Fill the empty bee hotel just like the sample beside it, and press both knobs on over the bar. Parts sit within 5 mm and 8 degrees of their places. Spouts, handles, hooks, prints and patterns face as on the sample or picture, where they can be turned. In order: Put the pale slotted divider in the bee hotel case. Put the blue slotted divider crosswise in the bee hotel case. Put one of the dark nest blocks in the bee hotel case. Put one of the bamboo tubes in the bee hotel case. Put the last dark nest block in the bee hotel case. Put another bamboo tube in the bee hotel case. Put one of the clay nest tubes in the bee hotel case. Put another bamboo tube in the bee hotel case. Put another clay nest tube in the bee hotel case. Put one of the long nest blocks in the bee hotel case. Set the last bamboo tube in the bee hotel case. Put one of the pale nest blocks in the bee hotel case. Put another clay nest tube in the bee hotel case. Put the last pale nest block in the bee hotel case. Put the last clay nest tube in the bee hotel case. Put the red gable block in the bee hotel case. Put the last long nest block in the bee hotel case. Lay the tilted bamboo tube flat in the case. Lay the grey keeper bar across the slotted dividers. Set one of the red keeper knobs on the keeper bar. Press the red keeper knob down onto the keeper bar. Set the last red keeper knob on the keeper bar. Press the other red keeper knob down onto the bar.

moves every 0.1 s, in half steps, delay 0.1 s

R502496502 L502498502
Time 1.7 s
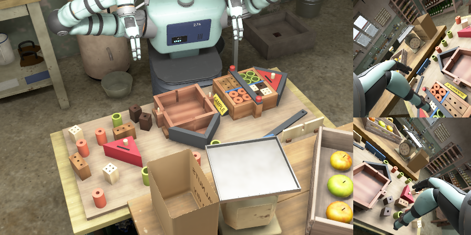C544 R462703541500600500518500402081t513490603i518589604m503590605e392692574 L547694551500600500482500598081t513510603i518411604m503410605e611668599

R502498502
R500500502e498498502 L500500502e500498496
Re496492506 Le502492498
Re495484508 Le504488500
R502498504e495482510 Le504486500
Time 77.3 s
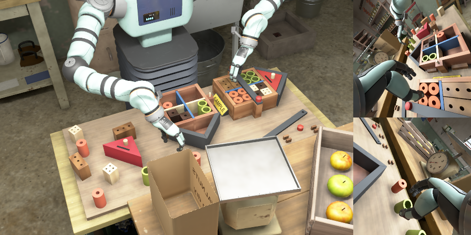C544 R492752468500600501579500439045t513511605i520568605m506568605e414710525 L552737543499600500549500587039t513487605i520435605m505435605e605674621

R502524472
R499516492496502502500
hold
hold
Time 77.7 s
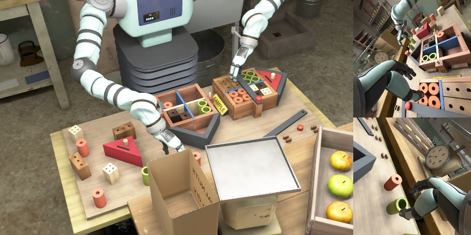C544 R492756464500600500579500438045t513511605i520568605m506568605e417711525 L552737543499600500549500587039t513487605i520435605m505435605e605674621

R500498502
hold
hold
R498508504
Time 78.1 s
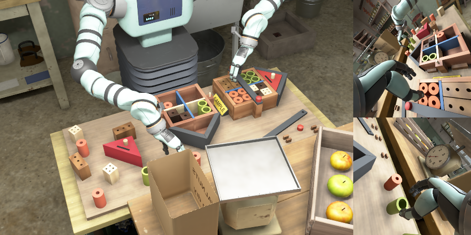C544 R492756464500600500579500438045t513511605i520568605m506568605e417712525 L552737543499600500549500587039t513487605i520435605m505435605e605674621

R498520504t500504500i500497500m499497500
R498524504t500506500i500495500m499495500
R498524504i500495500m500495500
R498514502t500505500i500495500m500495500
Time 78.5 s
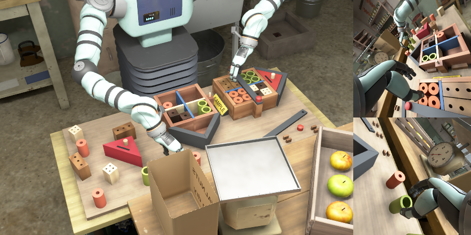C544 R492761464500600500579500438038t513514605i520565605m505565605e418713525 L552737543499600500549500587039t513487605i520435605m505435605e605674621

Rt500504500i500495500m500495500
Rt500504500i500495500m500495500
Rt500499500i499500500m500495500
Rt500503500i499499500m500499500
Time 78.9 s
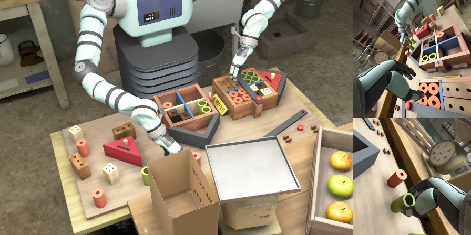C544 R492762464500600500579500438031t513517605i520561606m505560605e418715526 L552737543499600500549500587039t513487605i520435605m505435605e605674621

Rt500508498i499497499m500499499
R500494504t500512498i500495499m500497499
R500482502t500509498i500496499
R500464504i500495499
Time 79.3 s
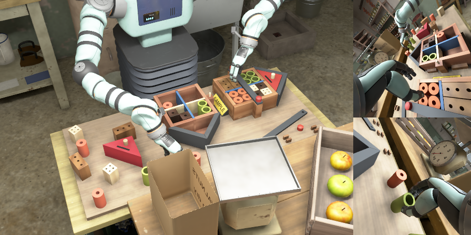C544 R492762464500600500579500438030t513518604i520561605m505560605e418714526 L552737543499600500549500587039t513487605i520435605m505435605e605674621

R503438514
R510420529t501509498m500496498
R520422552500500502500i499495499m500495498
R528436573500500504500t501511498i499494499
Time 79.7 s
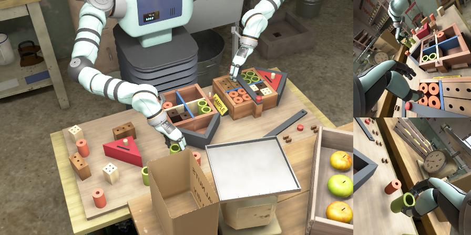C544 R494748468500600499578500438030t513518604i520561605m505560605e415709524 L552737543499600500549500587039t513487605i520435605m505435605e605674621

R533454585500500506500
R537472591500500506500
R540484598500500506500
R540492598500500506500
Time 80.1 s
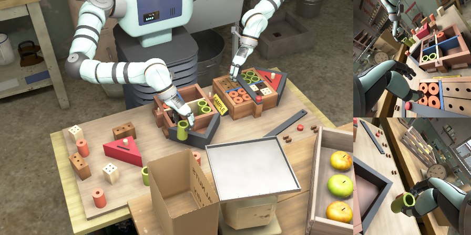C544 R502740487495600498578502438029t513518604i520561605m505559605e414705523 L552737543499600500549500587039t513487605i520435605m505435605e605674621

R540498598500500506500
R538500597498498506500
R536502595498498504500
R535506587500500504500
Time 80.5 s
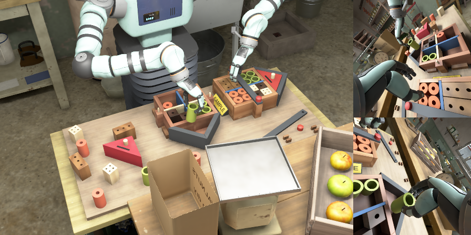C544 R510740508491600496578504438029t513518604i520561605m505559605e420704522 L552737543499600500549500587039t513487605i520435605m505435605e605674621

R525508564500500504500
R515510539
R505508518
R500502506
